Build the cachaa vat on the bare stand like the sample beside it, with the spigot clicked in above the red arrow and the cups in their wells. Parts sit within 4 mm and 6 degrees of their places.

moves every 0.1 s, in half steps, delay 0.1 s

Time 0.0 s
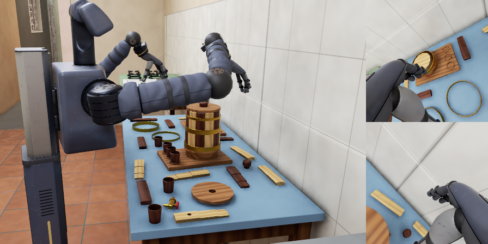C517 R555566585500600500589500546096t515488623i521606624m504606625r487607622l472604602e532545498 L468566659500600501411500455096t515512623i521394624m504394625r487393622l472396602e388572657

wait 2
Li501500500r500511501l500502501
Li502500500m501500500r500542494l502524507
Li502500500m502500500r502563467l506554496
Lr503550448l507561468
Ll505538455
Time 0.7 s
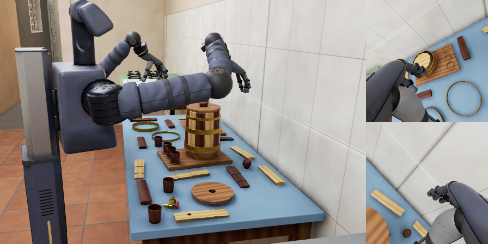C517 R555566585500600500589500546096t515488623i521606624m504606625r487607622l472604602e532545498 L468566659500600501411500455096t515512623i523395624m505394625r488438613l474424609e388572657

Ll501511465
Ll500500486
Lr500500495l501500495
Ll501499497
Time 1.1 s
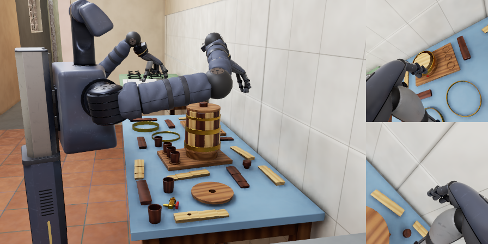C517 R555566585500600500589500546096t515488623i521606624m504606625r487607622l472604602e532545498 L468566659500600501411500455096t515512623i523394624m506394625r490460571l478462563e388572657

Ri501500500r500489501l500498501 Lr500500498l501500498
Ri502500500m501500500r500458494l502476507 Lr500500499l500499499
Ri502500500m502500500r502437467l506446496
Rm502500500r503450448l507439468
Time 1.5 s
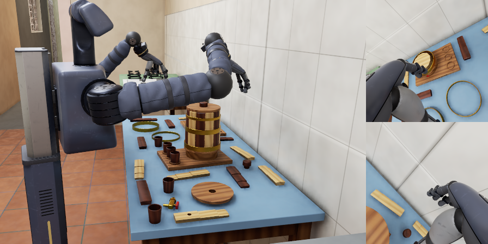C517 R555566585500600500589500546096t515488623i522605624m504606625r487589622l472597606e532545498 L468566659500600501411500455096t515512623i523394624m506394625r490460567l479462560e388572657

Rl505462455
Rl501489465
Rl500500486
Rr500501495l501500495
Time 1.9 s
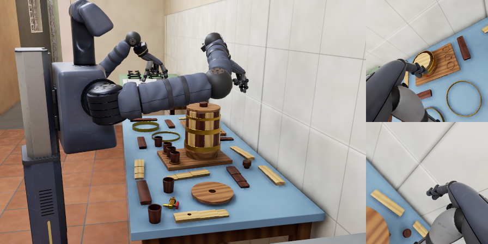C517 R555566585500600500589500546096t515488623i523606624m506606625r490540571l479538566e532545498 L468566659500600501411500455096t515512623i523394624m506394625r490460566l479461560e388572657

R500496500l501501497 L500496500
R500484500l500501497e500486500 L500484500e500486500
R500470500l500501499e500470500 L500470500e498468500
R500456498e500458500 L500456498e502460500
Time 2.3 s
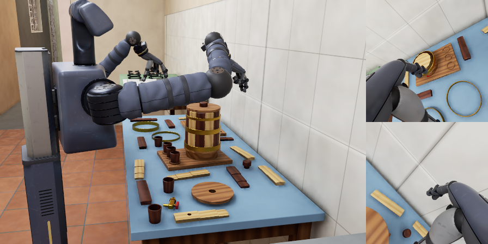C517 R555563585500600500589500546096t515488623i523606624m506606625r490540566l479539560e532542498 L469564659500600500411500455096t515512623i523394624m506394625r490460566l479461560e388568657

R498448498e498452500 L498448498e508456502
R500450500e498454502 L500452500e506458502
R500462500e500462500 L500462500e502462500
R500462500e500462500 L500462500e500462500
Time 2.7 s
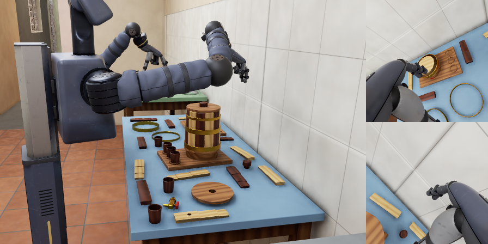C517 R555554585500600500589500546096t515488623i523606624m506606625r490541566l479539560e532534498 L468555659500600501411500455096t515512623i523394624m506394625r490460566l479461560e389561658

R500464500e500464500 L500462500e500462500
R500466498e500466500 L500464498e498464500
R500466498e500466500 L500466498e500466500
R500468500e500466500 L500468500e500468500
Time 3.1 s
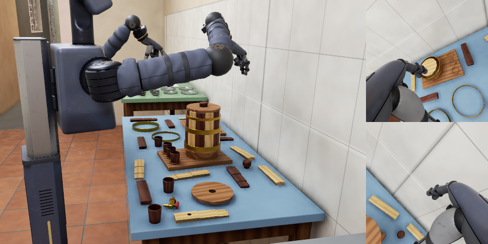C517 R555546585500600500589500546096t515488623i523606624m506606625r490541566l479539560e532526498 L468547659500600501411500455096t515512623i523394624m506394625r490460566l479461560e389553658

R500468500e500468500 L500468500e500468500
R500468500e500468500 L500468500e500468500
R500468500e500468500 L500468500e500468500
R500472500e502470498 L500472500e496468498
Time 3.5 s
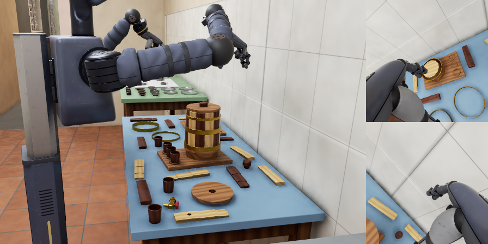C517 R555539585500600500589500546096t515488623i523606624m506606625r490541566l479539560e532519498 L468540659500600501411500455096t515512623i523394624m506394625r490460566l479461560e389546658

R500484498e504478498 L500484500e490472497
hold
hold
hold
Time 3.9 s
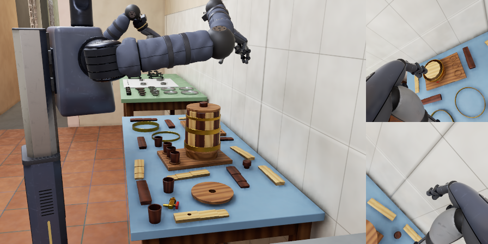C517 R555535585500600500589500546096t515488623i523606624m506606625r490541566l479539560e532515497 L468536659500600500411500455096t515512623i523394624m506394625r490460566l479461560e388541657

L500498500
hold
B500500503
B500500510
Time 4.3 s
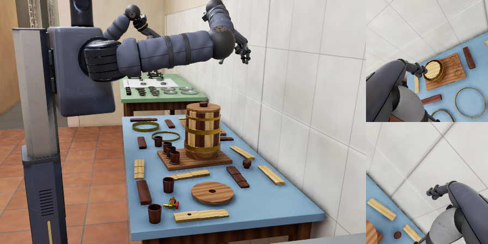C517 R555536585500600500589500546096t515488623i523606624m506606625r490541566l479539560e532515497 L468536659500600500411500455096t515512623i523394624m506394625r490460566l479461560e388541657

B500500521
R498498504 B500500533
L496500502 B500500543
B500500551
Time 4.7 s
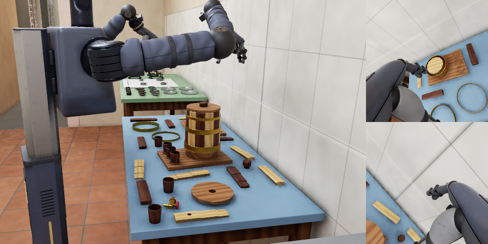C517 R552536593500600500586500551096t515488623i523606624m506606625r490541566l479539560e533515504 L461536662500600501413500450096t515512623i523394624m506394625r490460566l479461560e380541656

L496498500 B500500558
R498500500 B500500566
L498500500 B500500572
B500500576
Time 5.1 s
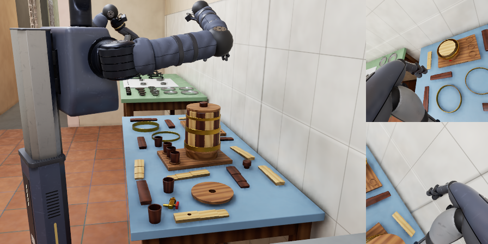C517 R537535616500600500576500565096t515488623i523606624m506606625r490541566l479539560e534515525 L435536668500600501423500436096t515512623i523394624m506394625r490460566l479461560e357541648

L496500500 B500500578
R498498500 B500500580
B500500581
B500500580
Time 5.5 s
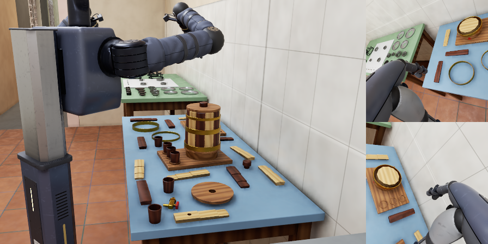C517 R510536643500600500559500580096t515488623i523606624m506606625r490541566l479539560e529515553 L400536670500600500440500420096t515512623i523394624m506394625r490460566l479461560e328541632

B500500577
B500500572
B500500567
B500500560
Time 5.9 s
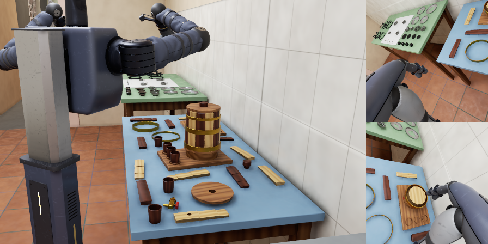C517 R479535662500600500539500592096t515488623i523606624m506606625r490541566l479539560e517515579 L365536663500600500460500408096t515512623i523394624m506394625r490460566l479461560e305541610

R504500498 B500500552
L504498500 B500500543
B500500534
R504500500 B500500524
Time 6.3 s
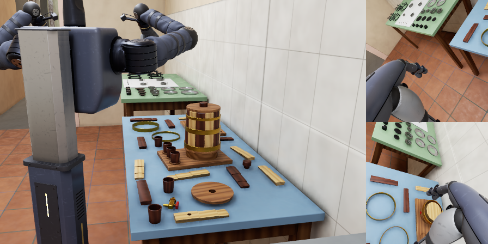C517 R456535671500600500524500597096t515488623i523606624m506606625r490541566l479539560e507515595 L343536654500600500475500403096t515512623i523394624m506394625r490460566l479461560e292541592

B500500513
R504500498 L504500502 B503500504
B513500500
B528500499
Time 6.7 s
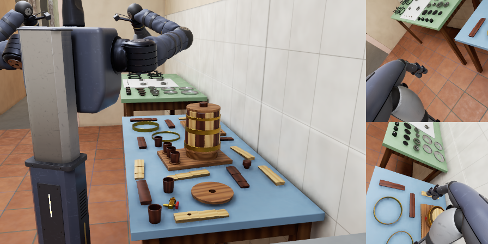C517 R449535673500600500519500598096t515488623i523606624m506606625r490541566l479539560e503515600 L337536650500600500480500402096t515512623i523394624m506394625r490460566l479461560e289541586

R503504510 B542500499
B552500499
B557500500
B557500500
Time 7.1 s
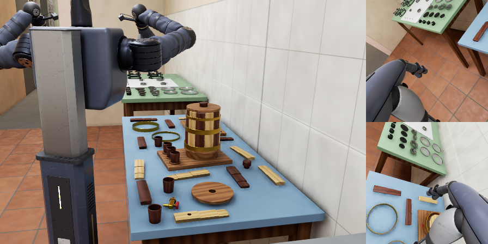C517 R452535688500600500520500598096t515488623i523606624m506606625r490541566l479539560e507515616 L341536666500600501480500402096t515512623i523394624m506394625r490460566l479461560e292541603

B553500500
B544500499
B531500500
B515500500
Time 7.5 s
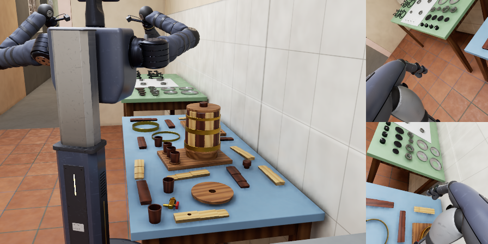C517 R457536711500600500520500598096t515488623i523606624m506606625r490541566l479539560e511515638 L345537690499600500480500402096t515512623i523394624m506394625r490460566l479461560e296541625

B504500497
B499500489
B499500478
R506502502 L504500502 B499500467
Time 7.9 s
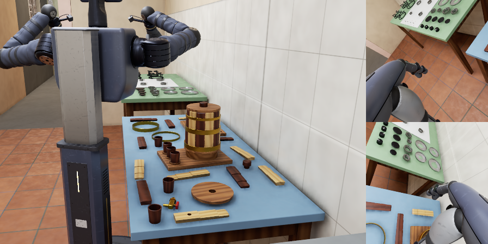C517 R459535714500600500521500598096t515488623i523606624m506606625r490541566l479539560e513515641 L347536693500600500479500402096t515512623i523394624m506394625r490460566l479461560e298541630

B500500457
R506504504 L506502504 B500500448
L504498498 B501500441
B500500435
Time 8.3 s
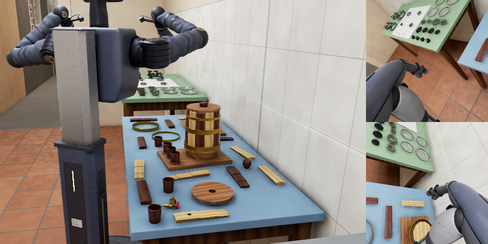C517 R478536709500600500532500595096t515488623i523606624m506606625r490541566l479539560e522515628 L364537702500600500467500406096t515512623i523394624m506394625r490460566l479461560e307541644

R502498496 L502498498 B500500429
B500500424
B500500421
B500500419
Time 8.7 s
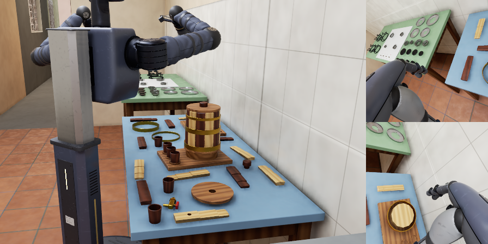C517 R507535693500600500551500586096t515488623i523606624m506606625r490541566l479539560e534515606 L395536710500600500448500415096t515512623i523394624m506394625r490460566l479461560e327542666

B500500418
L500498498 B500500419
B500500422
B500500426
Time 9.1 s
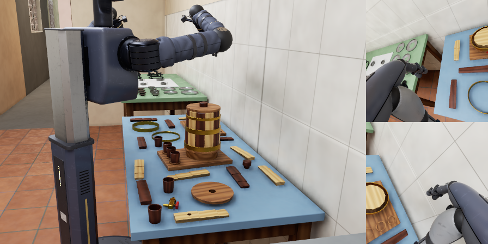C517 R537535668500600500571500571096t515488623i523606624m506606625r490541566l479539560e541515577 L432536712500600500429500430096t515512623i523394624m506394625r490460566l479461560e356542686

B500500431
B500500437
B500500444
B500500453
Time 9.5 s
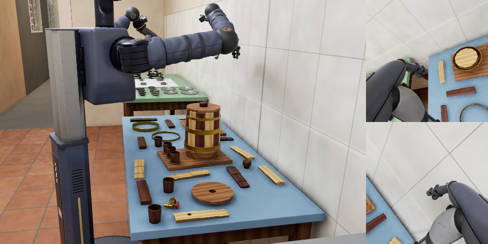C517 R556535641500600500584500555096t515488623i523606624m506606625r490541566l479539560e542515551 L463536706500600500416500446096t515512623i523394624m506394625r490460566l479461560e383542696

R498500502 L496500500 B500500462
B500500472
L496500502 B500500482
R498498502 B500500492
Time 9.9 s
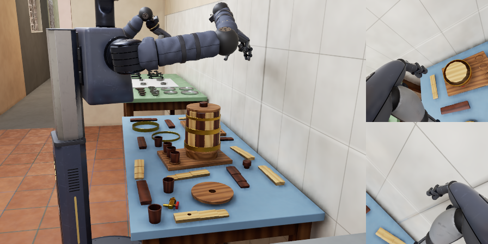C517 R565535624500600500590500544096t515488623i523606624m506606625r490541566l479539560e540515537 L480536700500600501410500456096t515512623i523394624m506394625r490460566l479461560e399541700

R498498504 L496500502
hold
R498500500
hold
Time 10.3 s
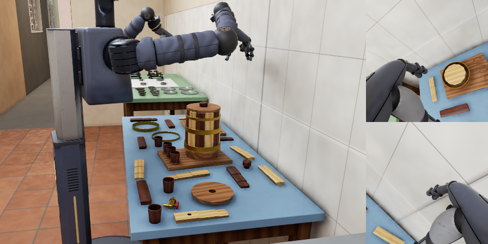C517 R566535623500600500590500543096t515488623i523606624m506606625r490541566l479539560e540515536 L481536699500600501409500458096t515512623i523394624m506394625r490460566l479461560e401541700

hold
hold
R500500500 L500500500
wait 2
R498498492502498506500t500503501i500494501m500497500
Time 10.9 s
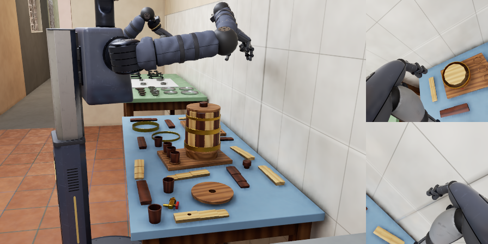C517 R566535623500600500590500543096t515488623i523606624m506606625r490541566l479539560e540515536 L481536699500600501409500458096t515512623i523394624m506394625r490460566l479461560e401541700

R493496484507498514500t500511501i500485501m500488500
R488492473513496523500t500512501i500486501m500488500
R484490463518494533500t500513500i501489500m500488500
R479490453523494543500t500511500i501489500m500488500
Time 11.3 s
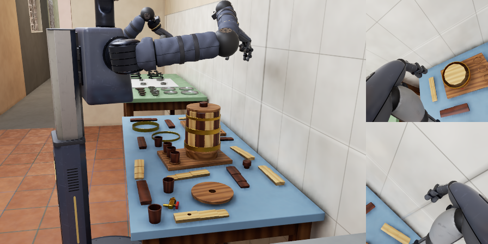C517 R563534619487599506589508545079t515499624i523591626m506595625r490541566l479539560e541518529 L481536699500600500409500458096t515512623i523394624m506394625r490460566l479461560e401541700

R477490449525496551500t500512500i500496500m500488500
R477490449525498553500t500507500i500496500m500495500
R475490451525498553500t500504500i500498500m500496500
R475490453525502555500t500509499i500494499m500495499r500500499l500500499
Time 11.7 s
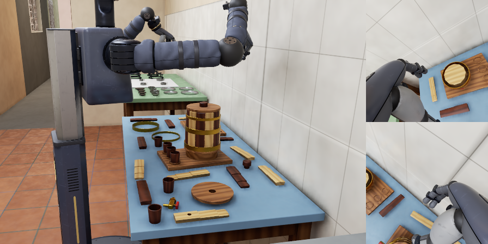C517 R558532610457588521582528550058t515511624i524584626m506583625r490541566l479539560e543524520 L481536699500600500409500458096t515512623i523394624m506394625r490460566l479461560e401541700

R477492455523504555500t500501500i500498500m500498500r500499500
R479494457521506555500t501512499i499494500m500494499r500500498l500500499
R481494459521508555500t500497500i500502500m500501500r499500500l500500501
R484496461519512555500i500502500r500500501l500500501
